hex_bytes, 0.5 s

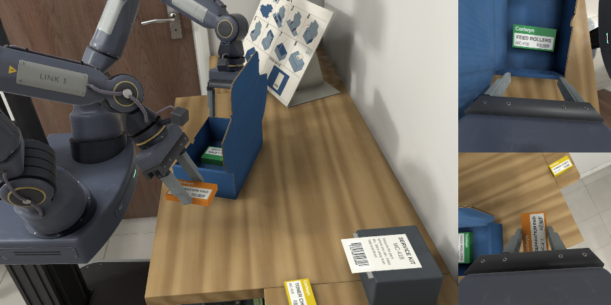R -119 527 656, 45 88 -14, -31 1 -95, 51. L -43 573 1016, -9 96 -25, -94 0 33, 100. Base. Camera 1507, -5 56 82, 100 8 0

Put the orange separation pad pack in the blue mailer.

6C33237667DC80E80C8EA800800800800800800166800800800
